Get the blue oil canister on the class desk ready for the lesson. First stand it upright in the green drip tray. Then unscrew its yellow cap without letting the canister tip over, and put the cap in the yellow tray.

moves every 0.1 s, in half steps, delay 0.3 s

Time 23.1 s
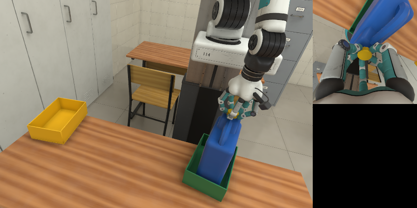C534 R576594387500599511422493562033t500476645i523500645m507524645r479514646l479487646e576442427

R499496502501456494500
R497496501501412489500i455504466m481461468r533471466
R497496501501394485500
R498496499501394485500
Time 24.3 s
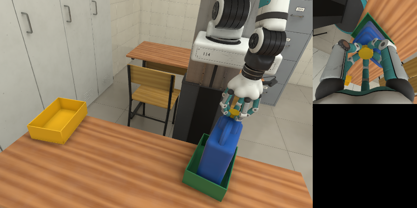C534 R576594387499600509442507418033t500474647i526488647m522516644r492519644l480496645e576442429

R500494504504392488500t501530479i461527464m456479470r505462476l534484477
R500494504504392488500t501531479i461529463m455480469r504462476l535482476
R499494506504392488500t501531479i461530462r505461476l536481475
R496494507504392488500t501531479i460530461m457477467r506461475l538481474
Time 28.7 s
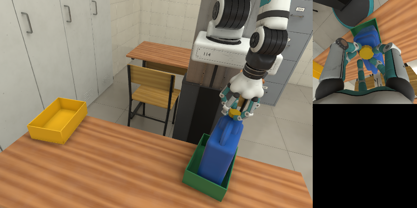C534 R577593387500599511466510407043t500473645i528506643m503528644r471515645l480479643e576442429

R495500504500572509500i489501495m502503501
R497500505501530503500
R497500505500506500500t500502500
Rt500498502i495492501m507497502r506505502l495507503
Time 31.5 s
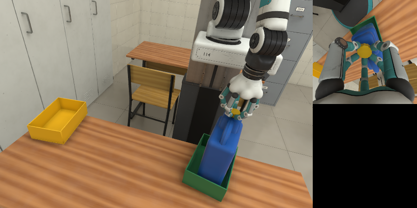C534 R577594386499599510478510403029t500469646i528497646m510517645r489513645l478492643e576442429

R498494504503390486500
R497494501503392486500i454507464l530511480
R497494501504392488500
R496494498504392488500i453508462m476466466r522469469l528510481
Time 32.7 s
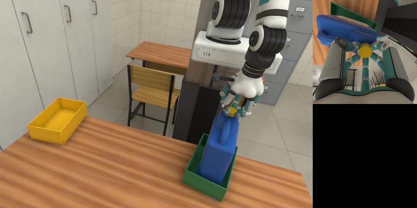C534 R577593388499600510583495556030t500470645i529496647m513517646r492515645l480495641e576441430

R497496496503470495500
hold
hold
R499498502500500500500
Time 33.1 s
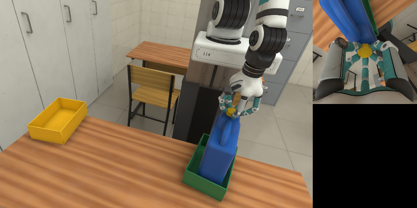C534 R577592387500600510527491596030t500471645i528497647m512518647r491515646l480495642e576441431

hold
hold
Rt501530482i453507459m476463461
Rt501529483i454508461m477464463r523468467l527506483
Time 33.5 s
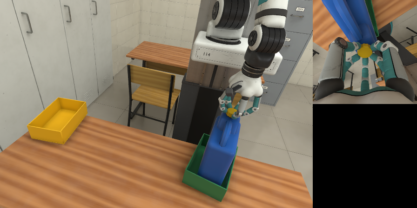C534 R577593387500600509524492597030t500471644i528497647m512518647r490515646l479495642e576441431

Rt500515494i474504486m487480486r513483487l514503494
Rt500499500i500500501m500499500r500499500l501500500
Ri500499500m501500500r499500500l500499500
R496496495t500499500i500499500m500500499l500499500
Rt500499500i500499499m500499499r500499499l500499500
Rt500498500m500499499r500499499l500499500
Rt500497500i501498499m501499499r500500498l499499499
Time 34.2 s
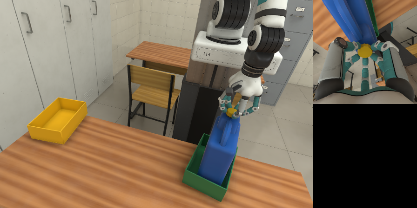C534 R577593388501600509524491597034t500470645i530498648m513520648r489518647l478495643e576441431

Rt500499500i501498499m501499498
Rl499499499
Rt500502500
R496500500501510498500t500503500m500498499r501498499
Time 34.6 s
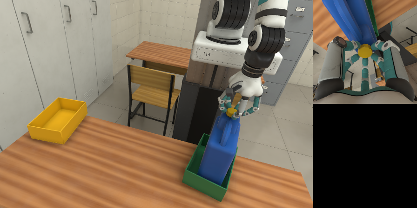C534 R577593387500600509524491597038t500468645i531497647m514522648r488519647l476494643e576441431

R490502497499524493500t500503500m500497499l501500501
R490502497497548494500t500503499r502497498l501500500
R492502498499574502500m499497499r502496498
R496500498503590506500t500501500i500500501r502494498
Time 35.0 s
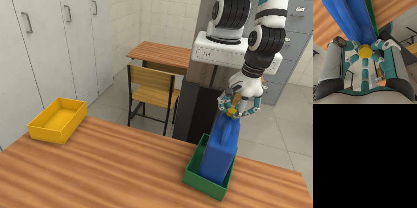C534 R577593387501600510527490596039t500469645i532496646m515523647r487520646l476494642e576441430

R496500498505594507500m499497499r502493498l503499499
R496502498505594507500l504499499
R496502498504594509500m498497500r502492498
R496502500504594509500r502492498
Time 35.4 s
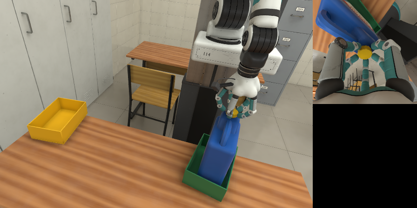C534 R576593387506600508568490573038t500471644i532496646m515522646r488522646l474494643e575441430

R496502500505594507500m497497500r502492498
R495502502503572506500m496497499r502492498l503500500
R496500503501534503500r501492498
Rr501491497
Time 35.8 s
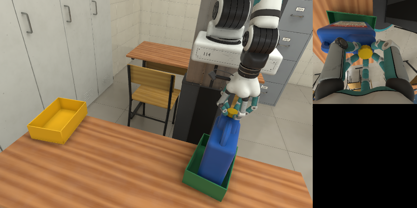C534 R576593387505600508599494513037t500471645i532496647m516521647r488521646l476493643e575441430

R495502504500502500500t500497501i498498500m496496498r500492498l498498502
Rt500496502i493496500m498497499r499497500l494497504
Ri492497499m499498499r499499500l493498503
Ri497497499m499498499r501499500l497499502
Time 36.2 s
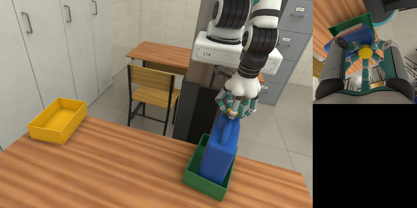C534 R576593386506600507598496482036t500471645i532496647m516521648r488519647l477493643e574441430

R496500503t500513495i480505490m488482489r512482489l517506492
Rt500526487i465510477m478469475r522469474l534511479
Rt500531480i457513465m474462463r527463461l540513468
Rt500528482i458514466r526465463l537512471
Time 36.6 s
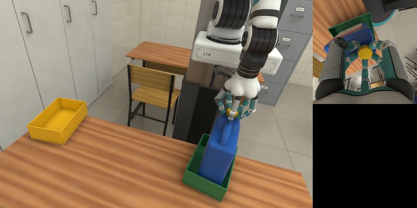C534 R576593387506600507598496481039t500468647i528492648m515522647r486520648l472491646e574441430

Rm475464465
R496498500500490500500l536511472
R497498501500474500500i459515467l536510472
R497496501500464500500
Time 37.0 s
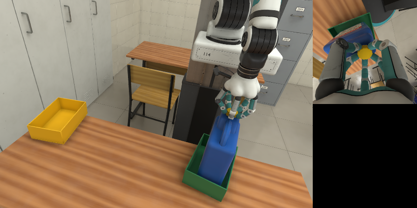C534 R576594387506600508598496481032t500473644i526491646m513519646r487517646l478493644e574441430

R497496501500460500500
R498496499498460499500
R498496499498460499500
R496496498498458499500
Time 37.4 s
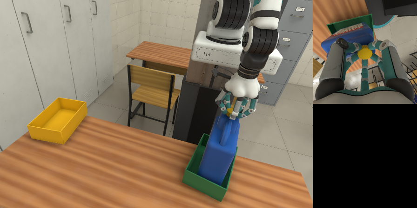C534 R576594387505600509600495496032t500473644i526492646m512520646r487517646l478493644e575441429

R496496498500458500500
R496496498500460500500
R496496498498460499500
R496496498498460499500
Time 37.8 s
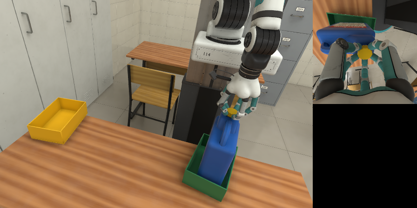C534 R576594387503600509597495525032t500474644i526492646m512520646r487517646l478493644e575442429

R497496496498460499500
R499496497500458500500
R499496497500458500500t500526484m477463464r527465463l536511472
R497496496499460497500
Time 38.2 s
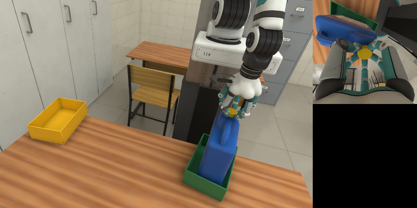C534 R576594387501600510585494552032t500474644i525492646m512520646r487517646l478493644e576441429

R497494496499460497500
R497494496498460499500
R498492495498460499500
R498492495501458498500
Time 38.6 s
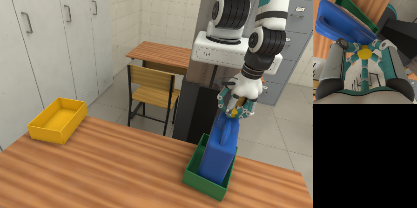C534 R576594387498599510567494574032t500474644i526492646m513520646r487517646l478493644e576441429

R500492496501458498500
R499490497498460499500
R499490497498460499500
R499490497501470498500
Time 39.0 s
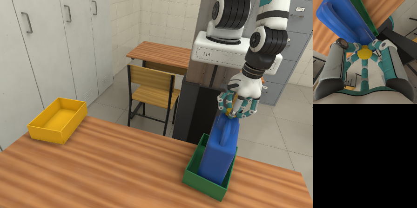C534 R576593387496599509543493590032t500474644i525492646m513520646r487517646l478493644e577441430

R499490497
R499490497498496499500
R499490497498498499500
hold
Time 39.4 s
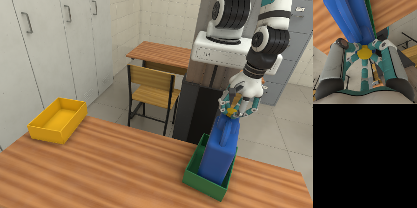C534 R576593387494599508518493598032t500473644i525492646m513520646r487517646l478493644e577441430

R499498502500500500500i460516467m477463464r528466463
hold
hold
hold
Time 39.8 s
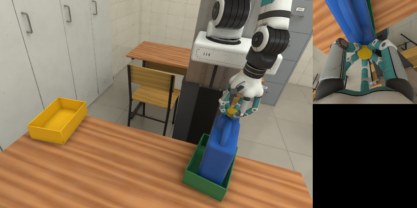C534 R576593387494600508516493599032t500473644i525492646m513520646r487517646l478493644e577441431

hold
R499498502
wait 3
Rt500518491i471512481m483473479r521475479l525507484
R497498501t500504498i492503497m495493496r506493496l507502497
Rt500499500i500500501m500500501r500500501l500500501
Ri501500500m501500500r500500499l499500500
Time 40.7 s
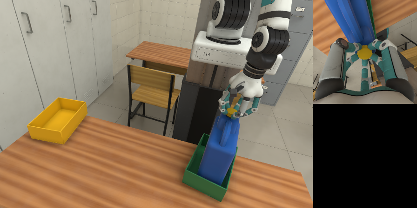C534 R576593387494600507516494599032t500473644i526492646m513520646r487517646l478493644e577441430

Rt500500499m500500499r500500499
Rt500499500i500500499m500500499r500500499l500500499
Rt500497500i503499499m502502499r499502499l498499499
Rt500496500m502502499r498503499l497498499
Rt500497500i503499500m502502499l497498500
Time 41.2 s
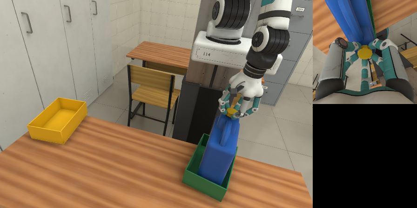C534 R576593387494600508516493599037t500471645i528491647m514522647r486520647l475493645e577441430

Ri503499500m502502500l497499501
Rt500499502i502499501m504504501r497504501l496499502
Rt500499502r496506501l496499502
R499498502500514500500m503503501
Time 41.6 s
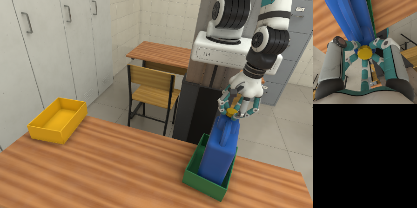C534 R576593387494600508516493599043t500468644i531490646m516524646r484522646l473491644e577441430

R497496501499554502500r498503500l497499501
R495494497495592504500t500499500
R496494500496608507500
R497496501497610505500m501500500
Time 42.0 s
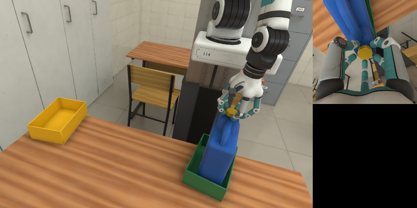C534 R576593387495599508524493597051t500467646i532489647m519527647r480527647l469490646e577441430

R499500502497610505500
R496500503499612506500
R496498503499612506500
R497498501499610506500
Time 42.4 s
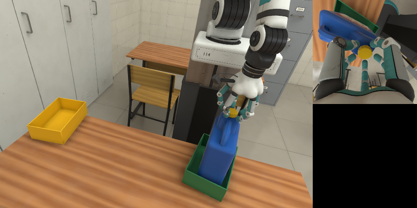C534 R575593387497600509580497560052t500466646i532489647m520528647r480528647l467490646e576441431

R498498504501610507500
R498500504501612507500
R499500502501612507500
R497500501502610505500
